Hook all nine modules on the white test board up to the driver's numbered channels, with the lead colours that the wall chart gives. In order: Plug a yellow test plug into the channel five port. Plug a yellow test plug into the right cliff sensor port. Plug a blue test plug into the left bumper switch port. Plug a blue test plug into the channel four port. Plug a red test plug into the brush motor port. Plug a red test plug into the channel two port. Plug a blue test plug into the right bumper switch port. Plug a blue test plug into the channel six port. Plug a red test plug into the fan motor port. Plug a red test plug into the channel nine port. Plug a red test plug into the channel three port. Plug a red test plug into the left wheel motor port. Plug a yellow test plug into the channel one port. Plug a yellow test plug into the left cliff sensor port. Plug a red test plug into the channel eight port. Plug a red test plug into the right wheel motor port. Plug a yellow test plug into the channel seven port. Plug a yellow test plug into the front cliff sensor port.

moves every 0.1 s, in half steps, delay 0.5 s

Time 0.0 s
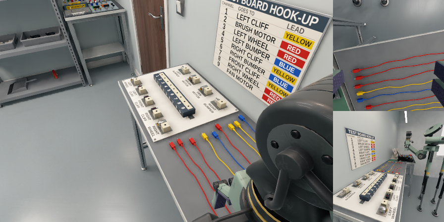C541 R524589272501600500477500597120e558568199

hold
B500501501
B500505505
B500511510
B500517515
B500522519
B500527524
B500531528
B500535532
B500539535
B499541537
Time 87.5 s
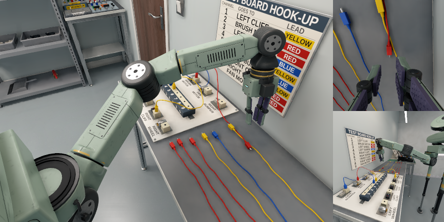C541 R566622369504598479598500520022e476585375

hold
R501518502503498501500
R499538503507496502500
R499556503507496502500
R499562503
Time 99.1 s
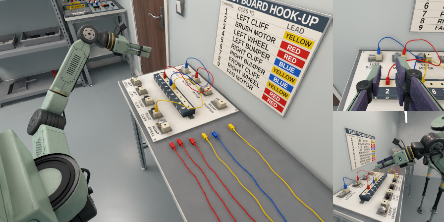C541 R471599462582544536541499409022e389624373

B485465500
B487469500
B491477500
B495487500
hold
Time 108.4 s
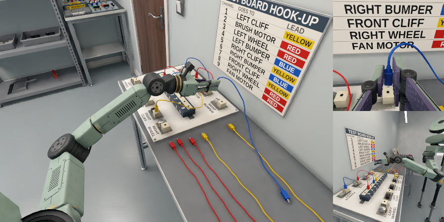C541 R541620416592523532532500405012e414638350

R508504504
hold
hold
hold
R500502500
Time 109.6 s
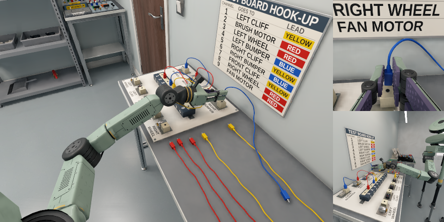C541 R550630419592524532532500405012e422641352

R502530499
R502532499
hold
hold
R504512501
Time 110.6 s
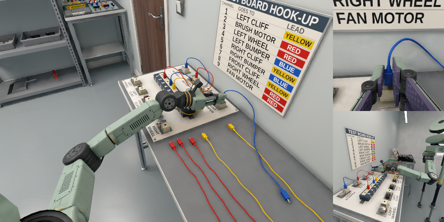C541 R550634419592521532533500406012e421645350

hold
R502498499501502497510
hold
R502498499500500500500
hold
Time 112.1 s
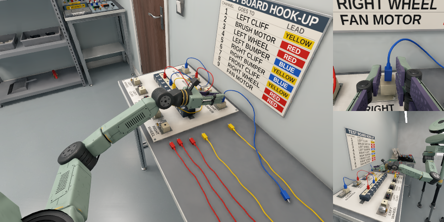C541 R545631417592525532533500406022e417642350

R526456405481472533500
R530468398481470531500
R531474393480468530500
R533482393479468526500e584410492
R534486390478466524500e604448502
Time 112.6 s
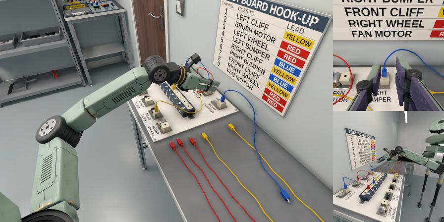C541 R538607406575554537543500410022e414604353

R535490394476466524500e618478508
R538490391474464523500e625470495
R540492395471464522500
R539494399471464520500
R541496405468462519500
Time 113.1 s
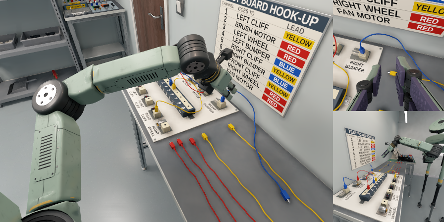C541 R546600379547577542567500425022e433579352

R541498411468460517500
R541500418467460515500
R542502423466460511500
R546508426465458507500
R544514433464458505500
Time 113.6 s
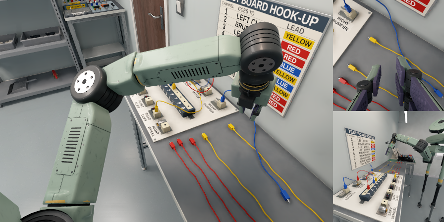C541 R554598355522591534585499448022e457572349

R544530440463458503500
R546550447465458501500
R544574461470462497500
R536590476478470497500
R527592491486480496500
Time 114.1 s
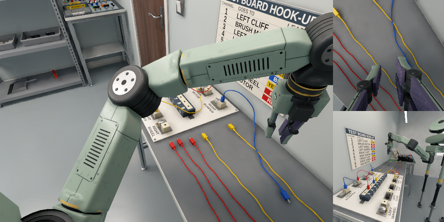C541 R566599332501600506599500486022e483570340

R518580503491488497500
R511562507495494497500
R506544506499496498500
R503526503
hold
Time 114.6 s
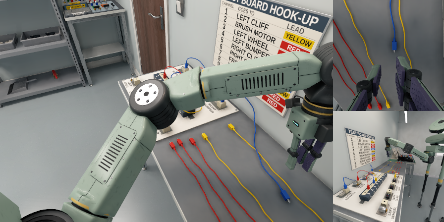C541 R577615321503598481598500518022e489582343

R501502502500500500500
hold
hold
R501514502500504500500
R501532504500508500500
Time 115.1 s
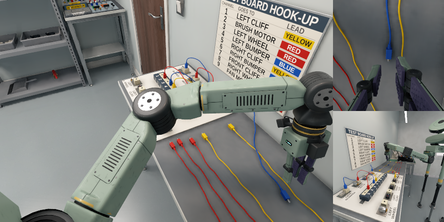C541 R579627322505598479597500522022e488588346

R501552504498508501500
R501564504498506501500
R499562503
R498550501
R500532500
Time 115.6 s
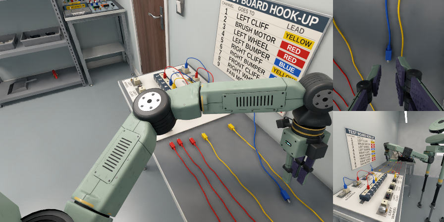C541 R579628323505598478598500522022e488588346

R500522500
hold
R500504500
hold
hold
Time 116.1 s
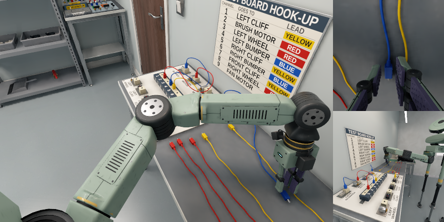C541 R579643323504597477598500517022e488596348

R500502500500500500478
hold
hold
hold
R500500500
hold
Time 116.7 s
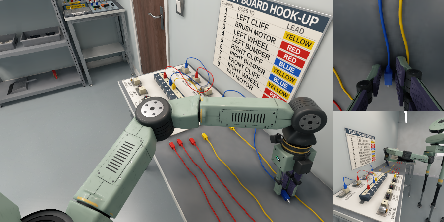C541 R579645323504597477598500517022e488597348

hold
hold
R500494500
R503480501503504501500
R503460501503508501500
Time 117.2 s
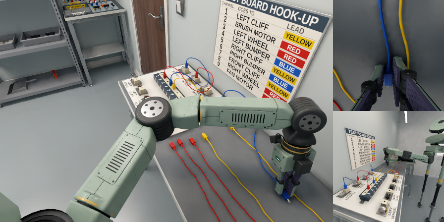C541 R579645323504597477598500517013e488597348

R503436503504514501500
R505416509506522500500
R506396517511532501500
R505388523515538500500
R502394531518544498500
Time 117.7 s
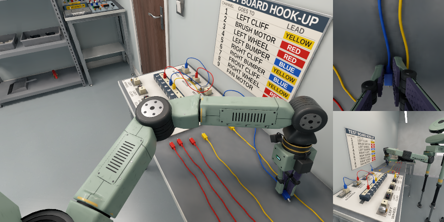C541 R580643324503598478599500516012e489594347

R498406539522548497500
R493420549523550495500
R484436556527548491500
R472446570527546487500
R460456578529540484500
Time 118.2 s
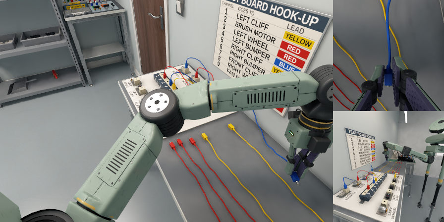C541 R580622327499599485600500494012e494584341

R449464588530534482500
R441470591529530480500
R436476594527528479500e383510548
R434482595524526477500e386538551
R431486600524522476500e383550548
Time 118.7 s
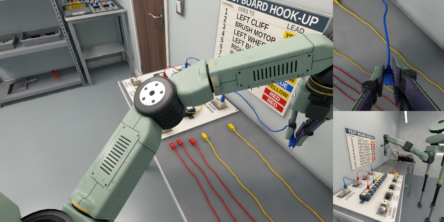C541 R577602340503600506588500453012e491573337

R428488601524520476500e379552537
R425490600523518474500e376552525
R423494600523518474500
R422498603520518472500
R419500602520516470500e384572500
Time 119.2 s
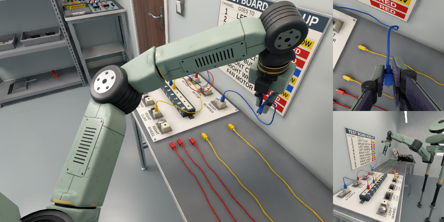C541 R561594366528592528571500429012e457576351

R419502600520516470500e393580493
R416504599520516470500
R416510599518516471500
R414514597517514469500
R411518594517514469500
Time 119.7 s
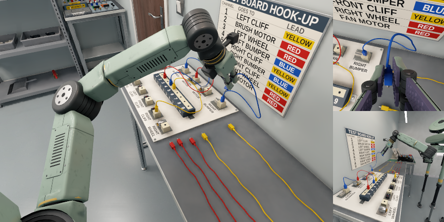C541 R541592392554575538558500419012e427592355

R408528586515512470500
R405546571514508470500
R401568557512504473500
R412590539510502478500
R438606524508502485500
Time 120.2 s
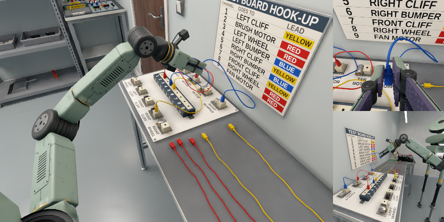C541 R519594417576551540546500411012e408616351

R478610518503500491500
R513598515
R539566517
R545540517501500502500
R536518514
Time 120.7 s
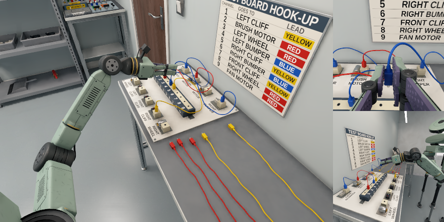C541 R495610432588528539541500409012e402644342

R522510510
R510504505
hold
hold
hold
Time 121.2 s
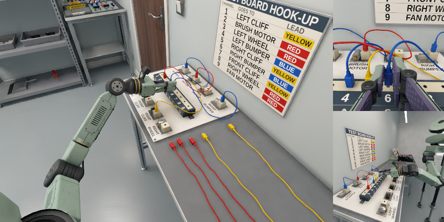C541 R500628436589525539541499409012e407653340

R500504500
R499506498
R499508498
R499508498
R500510500
R500514500
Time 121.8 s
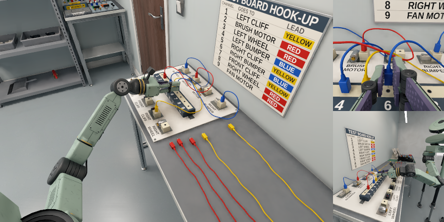C541 R503629437588525540541500409012e409653341

R500518500
R502526499
R502530499
R502532499
hold
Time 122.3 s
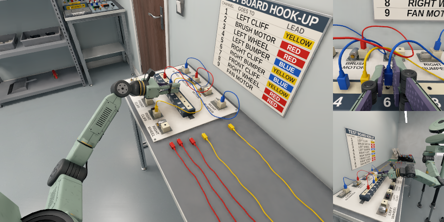C541 R502631437588525540541500409012e409654341

hold
R504512501
R504504501
R504498501
R503496501
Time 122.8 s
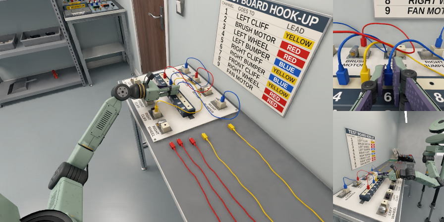C541 R502634437589523540541500409012e409657339

R502496499
R502496499
hold
hold
R502496499501500497510
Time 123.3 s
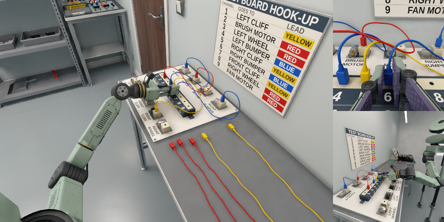C541 R502634437588524540541500409012e409655340

hold
hold
R500502500500500500500
R489498497
R471492488499500503500
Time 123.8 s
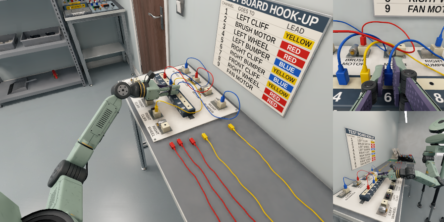C541 R502634437588526540541500409012e409655340

R454476481497500505500
R442454477495502510500
R448430475492504520500
R461404477488506529500
R480396464486512536500
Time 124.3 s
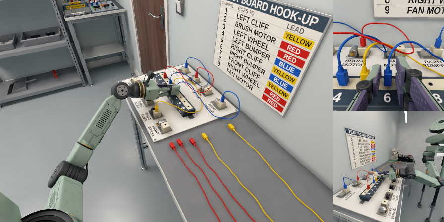C541 R500632436588525540541500409022e407655339

R495408439487518538500
R503434413488522533500
R509448392489526531500
R511466383492528528500
R513476378494530527500
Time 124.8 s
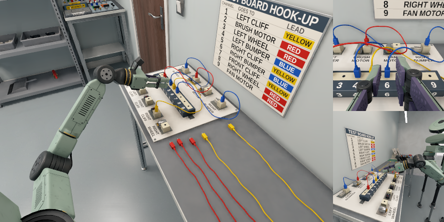C541 R489616431584541535538500408022e399642341

R515482377496532527500
R518486381496536527500
R523488390498538528500
R526492399500542534500
R529494413503544535500
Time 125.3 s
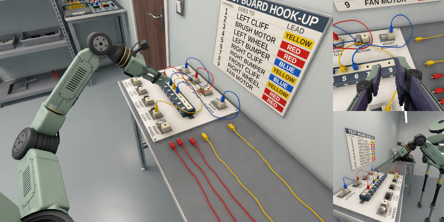C541 R491601403572568512516501401022e396615344

R529496428505544536500e546416512
R532498441510544537500e544390499
R531500452512546538500e557400501
R531502460516546537500e572428508
R534506470520546536500
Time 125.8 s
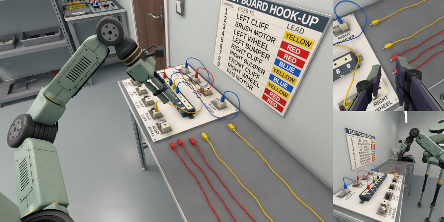C541 R496599378554584494487501401022e400605346

R534512476523544532500
R536520480525546532500
R534538489526544529500
R535556499527542525500
R535576510525538519500
